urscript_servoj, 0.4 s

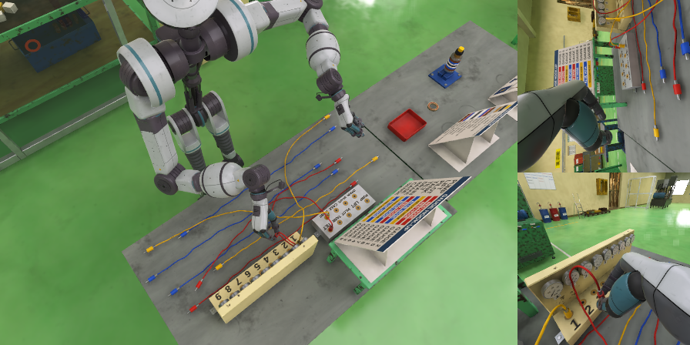R joints 24 11 -29 116 -22 -97 97, 654 -104 139, 47 23 -85, 44 -90 0, 0, tips 22 44 153, 24 74 156, 9 56 79. L joints -23 68 15 132 15 -41 -5, 541 470 224, 59 53 -60, -70 71 -6, 14, tips 21 -34 153, 23 -82 154, 9 -54 93. Torso joints 562. Base. Camera 1021 -468 1580, -38 30 -88, 62 78 0
servoj([0.4194, 0.1982, -0.5117, 2.0202, -0.3866, -1.6983, 1.6868]) # right
rq_move(255) # right
set_thumb([0.022, 0.044, 0.153]) # right
set_index([0.024, 0.074, 0.156]) # right
set_middle([0.009, 0.056, 0.079]) # right
servoj([-0.4088, 1.1934, 0.2541, 2.3002, 0.2536, -0.7114, -0.0818]) # left
rq_move(226) # left
set_thumb([0.021, -0.034, 0.153]) # left
set_index([0.023, -0.082, 0.154]) # left
set_middle([0.009, -0.054, 0.093]) # left
set_torso([0.562])
set_base([0.000, 0.000, 0.0000])

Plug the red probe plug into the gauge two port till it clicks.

servoj([0.4355, 0.2330, -0.5509, 1.9428, -0.3883, -1.5732, 1.8470]) # right
set_thumb([0.024, 0.063, 0.147]) # right
set_index([0.026, 0.057, 0.149]) # right
set_middle([0.009, 0.055, 0.079]) # right
servoj([-0.4151, 1.1915, 0.2599, 2.2998, 0.2546, -0.7076, -0.0838]) # left
rq_move(225) # left
set_thumb([0.022, -0.033, 0.153]) # left
set_index([0.023, -0.082, 0.155]) # left
set_middle([0.009, -0.054, 0.092]) # left
set_base([0.000, 0.000, 0.0001])
